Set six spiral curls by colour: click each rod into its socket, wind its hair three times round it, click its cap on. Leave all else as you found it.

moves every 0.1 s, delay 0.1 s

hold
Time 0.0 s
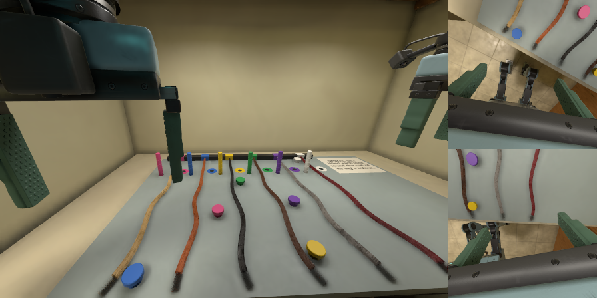C520 R587515314500600500594500533110e620484248 L473517282500600500595500532110e413499249 E482520

E504506
E511520
E517530
E515527
hold
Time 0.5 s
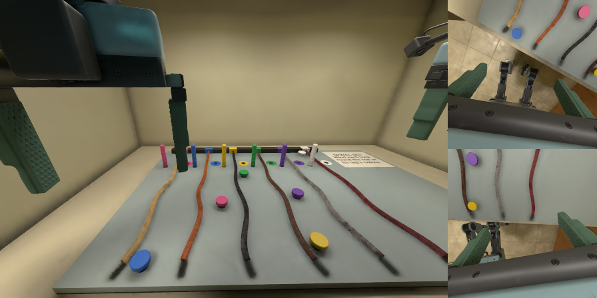C523 R590513311500600500596500530110e621483244 L475516283500600500596500529110e413498253 E484524

hold
hold
hold
hold
hold
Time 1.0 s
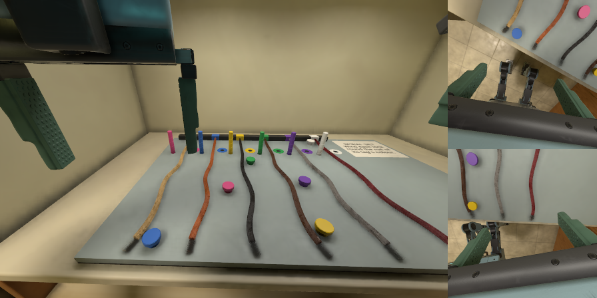C527 R593512309500600500596500526110e621482241 L477514285500600500597500526110e414496256 E485527

hold
R500501500 L500501500
Re502497500 Le498498500
Re503494499 Le497496499
Re504491499 Le497494499
Re505490499 L500502500e496493499
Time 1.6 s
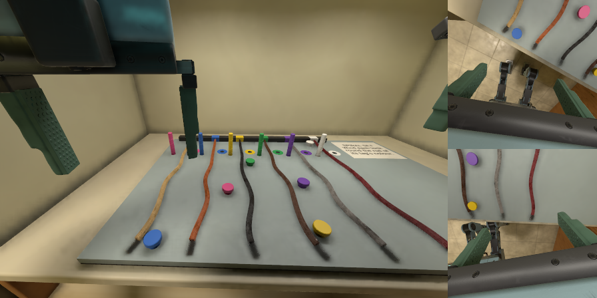C527 R593515310500600500596500526110e622483242 L476518286500600500597500526110e413498257 E485527

Re505488499 Le496491499
Re506486499 Le495491499
Re506485499 Le495490499
R500501500e506484499 Le495489498
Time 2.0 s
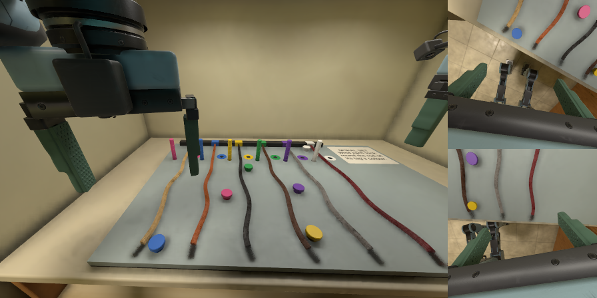C527 R592524313500600500596500526110e623486244 L476527289500600501597500525110e410503259 E485527

Re506485500 Le495489498
Re505485500 Le496489498
Re505486500 Le496490499
Re505486500 Le497490499
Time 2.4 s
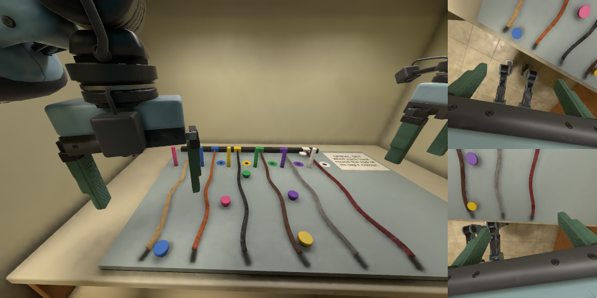C527 R591534315500600500596500526110e625489247 L475536292500600501597500526110e408507261 E485527

R500500500e504487501 L500499500e497490499
Re503488501 Le497491499
Re503491500 Le498493499
R499499500e502493500 Le499494499
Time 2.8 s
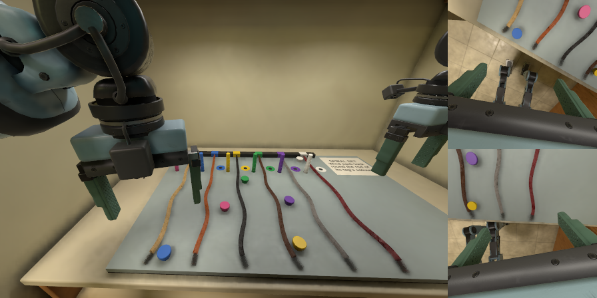C527 R591541317500600500596500526110e626491249 L474543294500600501597500526110e406511263 E485527

Re501495500 L500499499
R500499500
hold
L500500500
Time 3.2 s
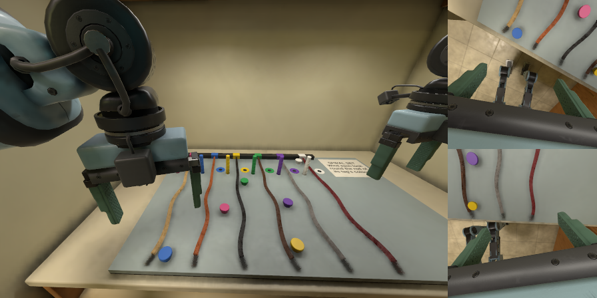C527 R590543318500600500597500526110e626491250 L474545294500600501597500526110e406512263 E485527

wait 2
E505508
E517530
E533557
E543575
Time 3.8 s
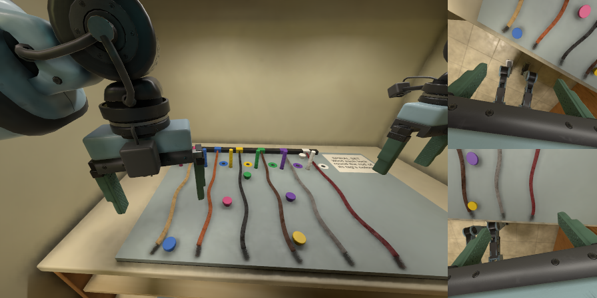C530 R594541315500600500597500523110e627490245 L477544295500600501598500522110e407510267 E488531

E540571
E527548
hold
hold
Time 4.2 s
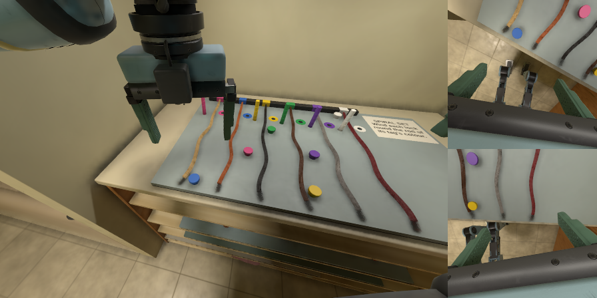C546 R606536303500600500600500507110e628484228 L487538302500600501600500506110e414505285 E497547

hold
hold
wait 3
B502496496
B505490490
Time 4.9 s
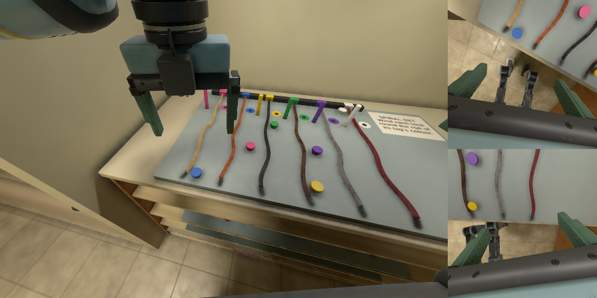C547 R606535302500600500600500506110e628484228 L488538302500600501600500506110e415505286 E497547

B509482483
B512476477
B515471472
B516468469
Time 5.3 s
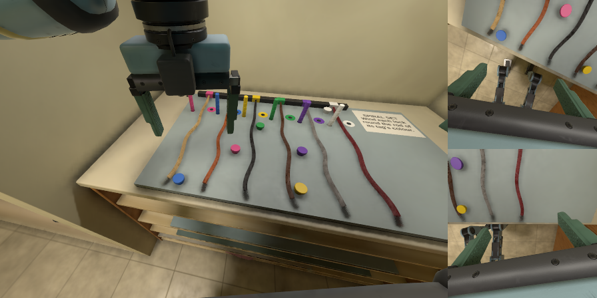C547 R607535302500600500600500506110e628484228 L488538302500600501600500505110e415505286 E497547

B517466466
B517465466
B517466467
B516469469
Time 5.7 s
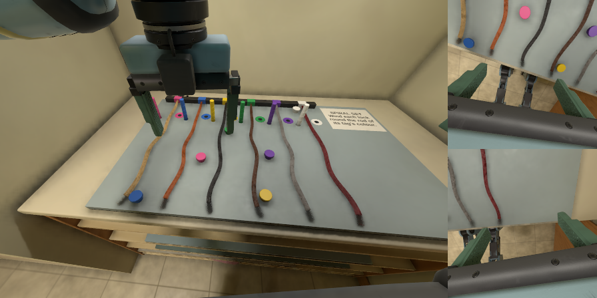C547 R606536302500600500600500506110e627484228 L488538302500600500600500506110e414505286 E497547

B514473472
B511477478
B508483484
B505490490
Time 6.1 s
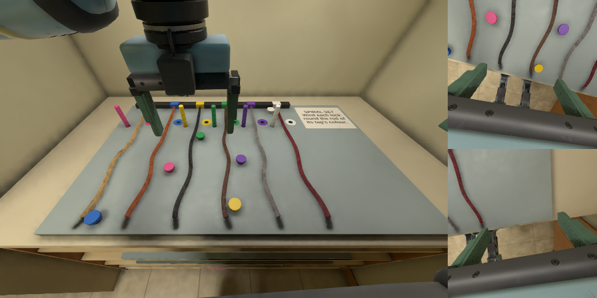C547 R606536302500600500600500506110e627484228 L488538302500600500600500506110e414505286 E497547

hold
hold
hold
hold
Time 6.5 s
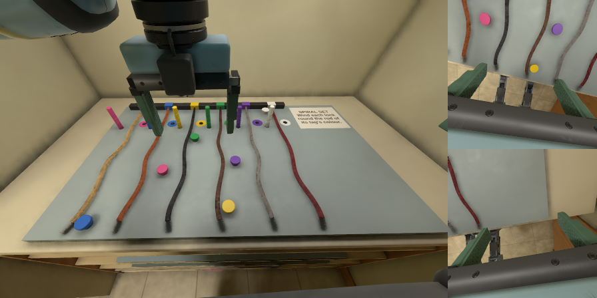C547 R607535302500600500600500506110e628484228 L488538302500600501600500506110e415505286 E497547

hold
hold
hold
R502500499501501501500
R505500499502501501500
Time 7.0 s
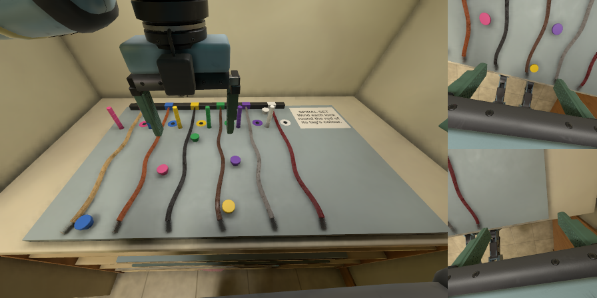C547 R606535302500600500600500506110e628484228 L488538302500600501600500506110e415505286 E497547

R508500499502501501500
R509500499503502502500
R511500499504502503500
R512501499504502503500
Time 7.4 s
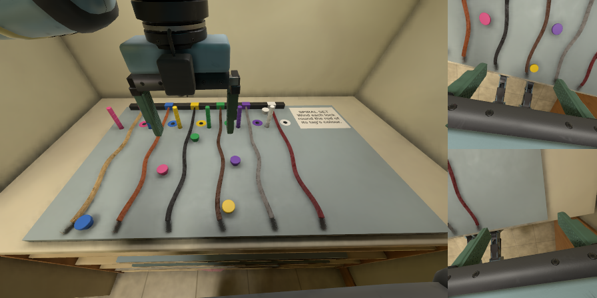C547 R609535302498600504600502504110e630487225 L488538302500600501600500506110e415505286 E497547

R513502499505502504500e513518490
R513503499505503504500e515522490
R514505500505503504500e514524490
R512506501506502505500e513525491
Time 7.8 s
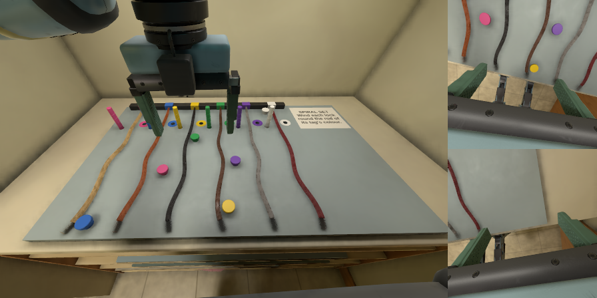C547 R616537301492599512600508500110e637497220 L488538302500600501600500506110e415505286 E497547

R511507503507501505500e514528493
R509508505507501505500e514531496
R506510507506500506500e513533499
R503511510506500506500e511533503
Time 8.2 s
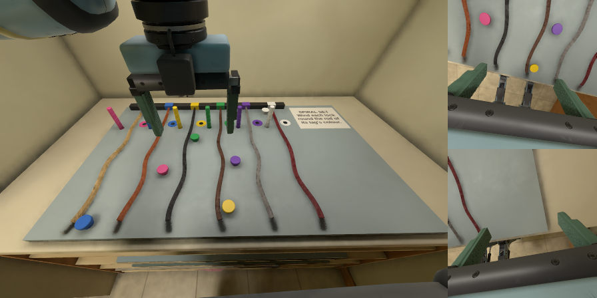C547 R620539302485597521599515500110e641507218 L488538302500600501600500506110e415505286 E497547

R500510513507499506500e510534506
R496509516507498505500e509535509
R491507519508496505500e506532516
R486506521508495504500e504530520
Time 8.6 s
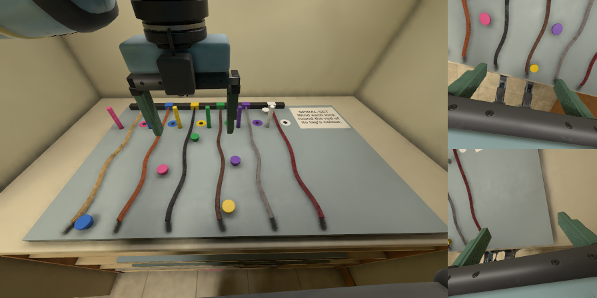C547 R620544309475592531597525504110e646525223 L488538302500600501600500506110e415505286 E497547

R482503524508495504500e503529524
R477500526507494503500
R473500527506494503500e497524535
R467502529503495504500e493519540 Le501499500
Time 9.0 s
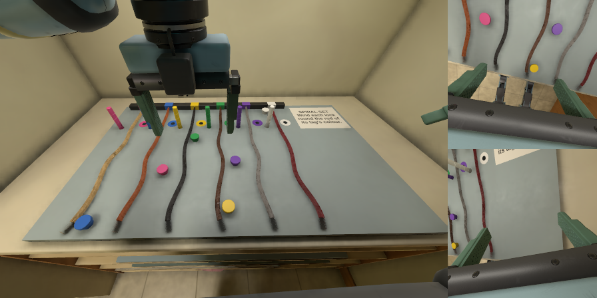C547 R613545318468587538595529514110e647534231 L488538302500600501600500506110e415505286 E497547

R462506529498497504500e489516544
R458509527493498504500e484511550
R457512524490499503500e481507548
R456511521489500501500e478502547
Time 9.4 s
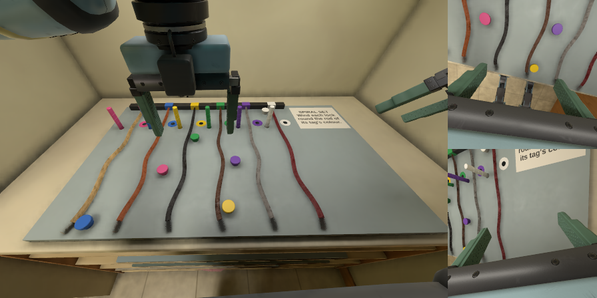C547 R597547330461586534592535518110e642541250 L488538302500600501600500506110e415504286 E497547

R456508518489500498500e475499545
R456505515490500496500e473496542
R457503512491500495500e473491537
R458501510492500493500e470488536
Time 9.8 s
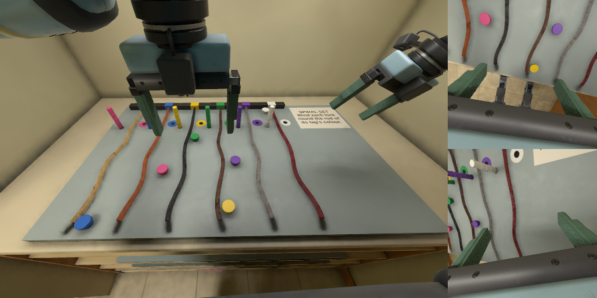C547 R578551338462591519593536513110e631541270 L488538302500600501600500506110e415504286 E497547

R461499508494501492500e470487532
R464497507495501491500e471484527
R468496505496502490500e472483523
R471496504498502490500e473483520
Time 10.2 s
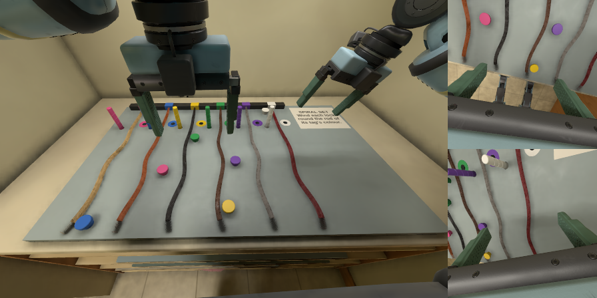C547 R561551341473596510596526508110e618535284 L488538302500600501600500506110e415505286 E497547

R474495502499502491500e476484516
R478495502499502491500e476485514
R481494501500502492500e478486512
R484494501501502493500e482488509
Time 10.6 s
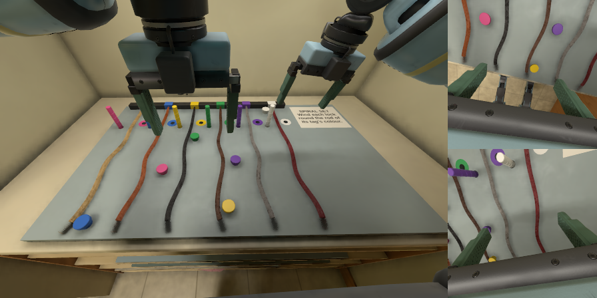C547 R549548343489599508599510504110e605526292 L488538302500600501600500506110e415504285 E497547

R487497500500502494500e485490506
R490497500500501495500
R493497500501501496500
R495498500
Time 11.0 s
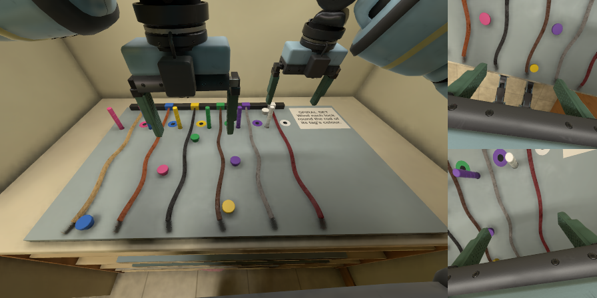C547 R544547343497600508600502502110e600524294 L488539302500600501600500506110e415505286 E497547

R498499500500500499500
hold
hold
R499502504500500500492e498496500 L494505512501501500489
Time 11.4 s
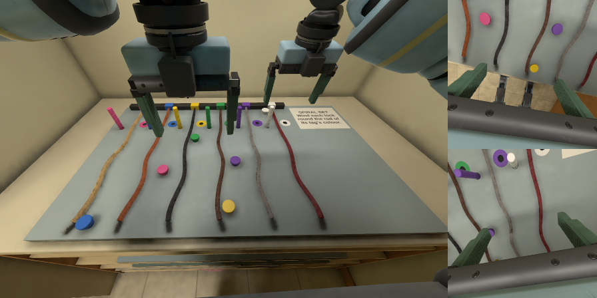C547 R543547343500600509600500502110e598523295 L488539302500600501600500506110e415505286 E497547

R499505509500500500477e497494500 L488510525503502500474
R500508513e497494500 L482514535504503500500
R500509516500500500482e495494501 L481515540505503500477
R500512517e493500503 L480517542505503500500
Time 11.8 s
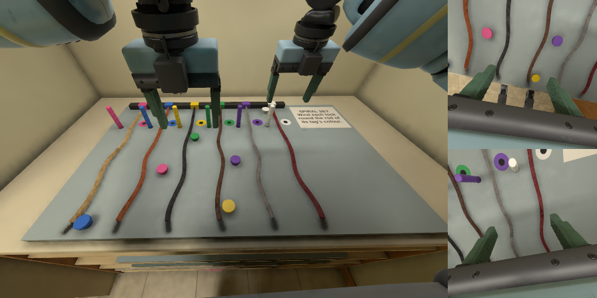C547 R542548346500600509600500502087e597520295 L483541311500600504600500503084e412507286 E497547

R500513519500500500480e491502504 L479517542505503500484
R499513520e489503505 L479517542505503500500
R500512520501500500480e490506505 L480517542505504500484
R500512519e490505505 L480515542506504499500
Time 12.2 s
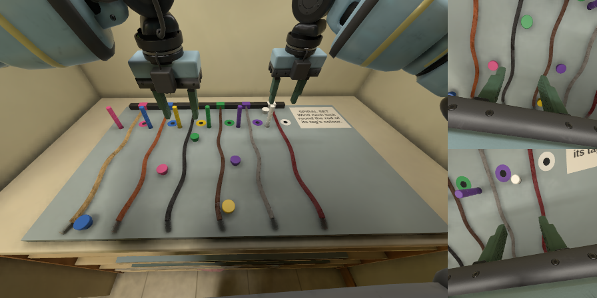C547 R542553354500600508600500502053e593520296 L474548329501599511600500498054e408513287 E497547

R500513519 L480516541506503500496
R499513519 L480518542505503500500
R499512519 L481516542505503500500
R500511518 L480516542505503500500
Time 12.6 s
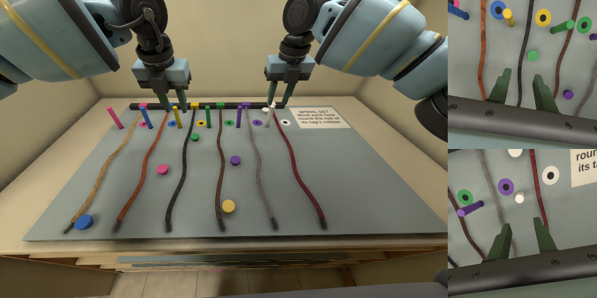C547 R542559362500600509600500502036e588523299 L466556348502598518600499493036e407519288 E497547

R500510516 L481516540505503500500
R499508512 L483514535505503500500
R500506509 L487511528504503500500
L494505515
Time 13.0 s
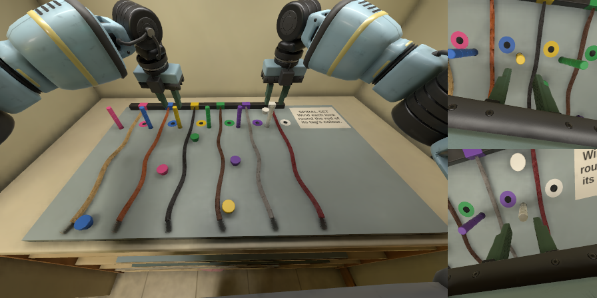C547 R542563369500600509600500501036e582525301 L457562364503597524599500488036e410524290 E497547

L499501505
hold
hold
hold
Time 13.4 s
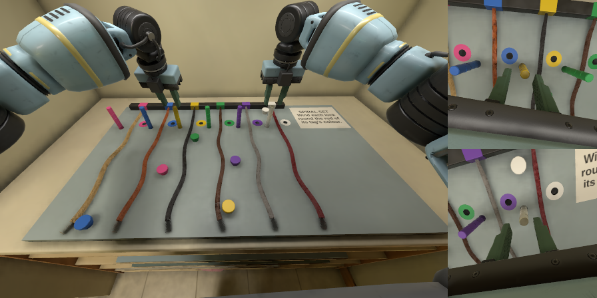C547 R542564370500600509600500502036e581525301 L456564368503597526599500487036e411525291 E497547

hold
R500510500500500500496 L503506502501500500497
R501520500 L505514504501500500496
R501526501 L505524504501500500500
R501523501 L502526502502500499500
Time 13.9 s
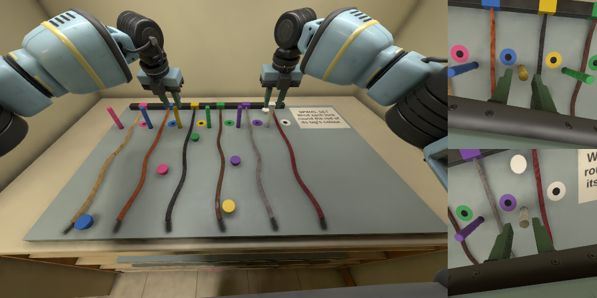C547 R542568370500600509600500501032e582527301 L457567369503596527599500487032e412526291 E497547

R500514500 L500519500
hold
hold
R500500500500500500468 L500500500500500500468
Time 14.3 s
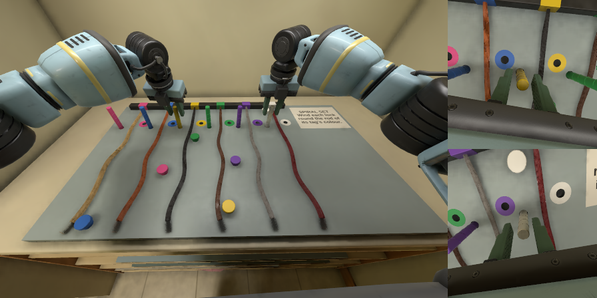C547 R542574370500600509600500501032e583531301 L457574370504596528599500487032e410530291 E497547

hold
hold
hold
R500498499 L500498500
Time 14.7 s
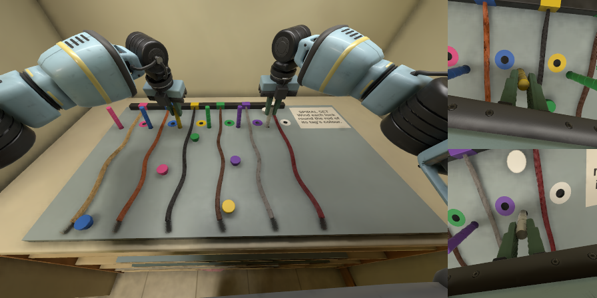C547 R542574370500600509600500501015e583531301 L457574370504596528599500487015e410530291 E497547

R500490500 L500490500
R502482501 L502482500
R510479503 L510479503
R520481506 L520481507
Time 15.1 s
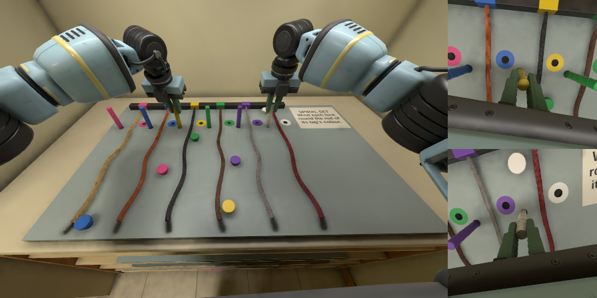C547 R543570370500600509600500501015e582529301 L458570370504596529599500487015e411528291 E497547

R535489512e507490496 L535488512
R544498515 L544497515
R538506512 L538506513
R526512508 L525511508
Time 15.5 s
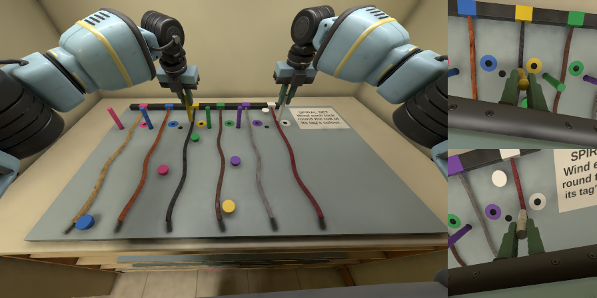C547 R556566375499600509600500502015e584526300 L471566374504596528599499487015e427526295 E497547

R511508504 L511508504
R502502501
hold
hold
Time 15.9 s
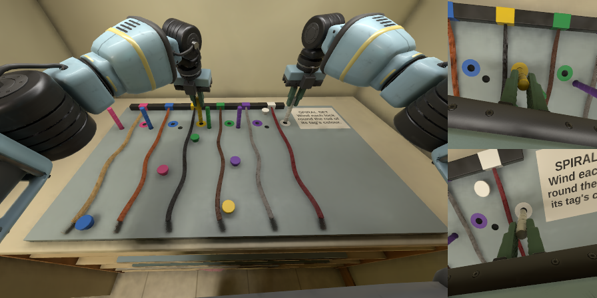C547 R562569377500600509600500502015e586528300 L477569377504596528599500487015e435527296 E497547

R501502500 L500502499
R501504499 L500504498
R501505500 L500505499
R500504501 L500504501
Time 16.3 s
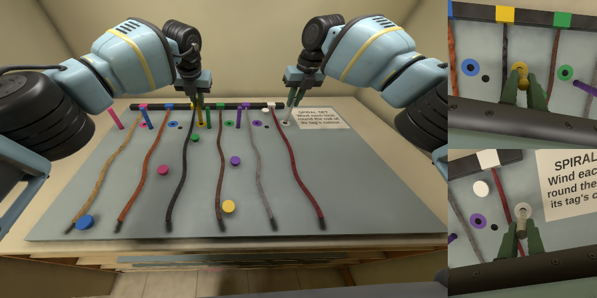C547 R563570377500600509600500501015e586528300 L477570376504596528599500487015e434527296 E497547

R500504501 L500504502
R500505501 L500504501
R500507500 L500506500
R500508499 L500508499
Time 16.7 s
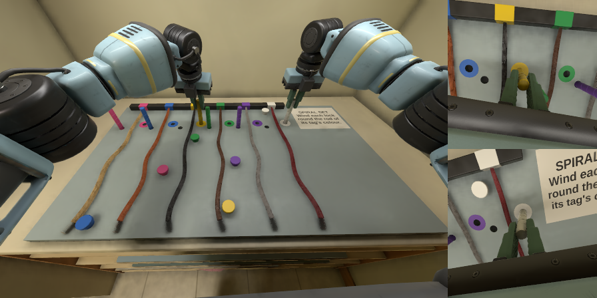C547 R563572377500600509600500501015e586529300 L477572377504596528599500487015e435528296 E497547

hold
R500501500 L500502500
hold
hold
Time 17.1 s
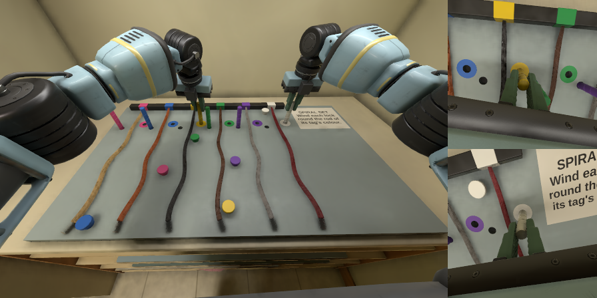C547 R563574377500600509600500501015e587531300 L478574376504596528599500487015e434529296 E497547

hold
R500506500 L500506500
R500512500 L500512500
R500514500 L500514500
R500517500 L500517500
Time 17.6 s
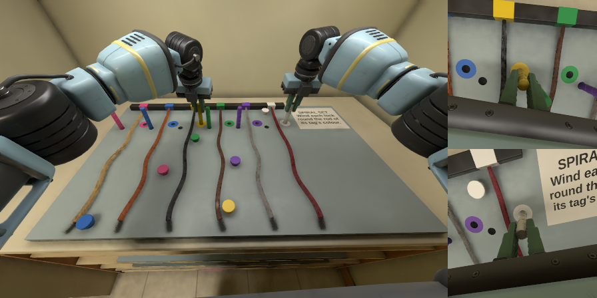C547 R563575378500600510600500501015e587532301 L477575377504595530599500487015e433530297 E497547

L500518501
L500517501
R500509500 L501509501
R500502501 L501502501
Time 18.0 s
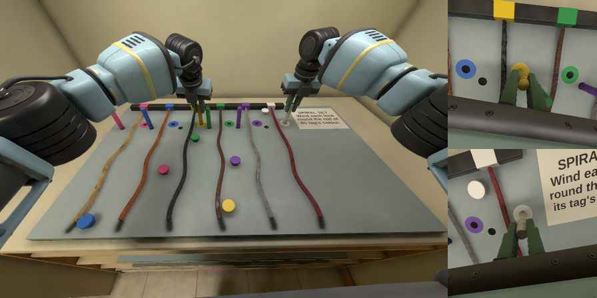C547 R563575378499599510600500501015e587532301 L477575377504595530599500487015e433531296 E497547

R500499500 L501499501
R500498500 L501497500
R500497500
hold
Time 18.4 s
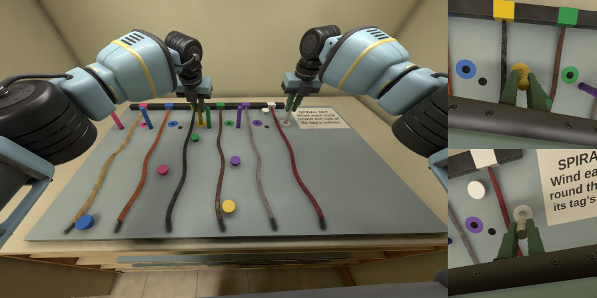C547 R563575377499600509600500501015e587531300 L477575376504596528599499487015e434530296 E497547

hold
R500500500500500500500 L500500500
hold
hold
hold
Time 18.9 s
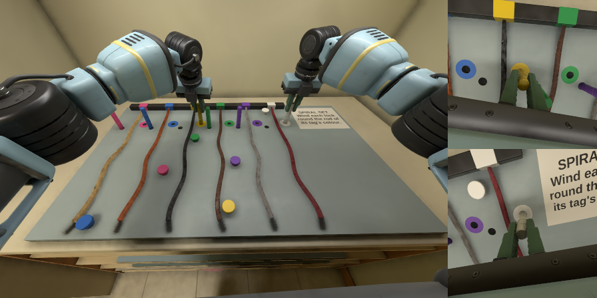C547 R563575377499600510600501501015e588532300 L477575377504596528599499487015e434530296 E497547

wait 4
R500500500500500500519 L500500500500500500519
hold
hold
hold
